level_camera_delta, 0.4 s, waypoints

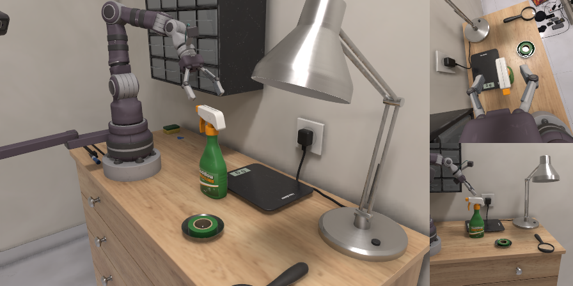R -23 165 786, 40 76 -52, -80 1 -60, 70. Camera 1142, -1 34 94, 100 2 0

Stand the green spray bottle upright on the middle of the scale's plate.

R508534491500500500480
